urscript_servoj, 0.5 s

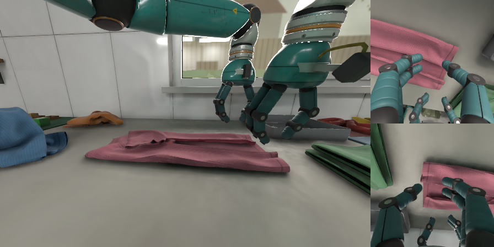R joints 120 72 -84 132 88 -78 -13, 428 -145 854, 17 1 -98, -18 98 -2, 37, tips 0 -28 145, 12 26 147, -12 26 147. L joints 122 17 -72 56 -88 95 -11, 548 -102 860, -4 1 -100, 23 -97 -2, 37, tips 0 28 145, 12 -26 146, -12 -27 146. Torso joints 363. Base. Head 5 15. Camera 185 8 933, 96 9 -26, 9 -100 0
servoj([2.0954, 1.2581, -1.4732, 2.2982, 1.5299, -1.3662, -0.2313]) # right
rq_move(180) # right
set_thumb([0.000, -0.028, 0.145]) # right
set_index([0.012, 0.026, 0.147]) # right
set_middle([-0.012, 0.026, 0.147]) # right
servoj([2.1224, 0.2924, -1.2649, 0.9735, -1.5396, 1.6525, -0.1962]) # left
rq_move(180) # left
set_thumb([0.000, 0.028, 0.145]) # left
set_index([0.012, -0.026, 0.146]) # left
set_middle([-0.012, -0.027, 0.146]) # left
set_torso([0.363])
set_base([0.000, 0.000, 0.0000])
set_head([0.0886, 0.2629])

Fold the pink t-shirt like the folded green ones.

servoj([2.1074, 1.2215, -1.5051, 2.3180, 1.4706, -1.3578, 0.0161]) # right
servoj([2.1400, 0.1719, -1.2823, 0.8051, -1.5719, 1.6047, -0.4818]) # left
set_index([0.012, -0.026, 0.147]) # left
set_head([0.0886, 0.2651])
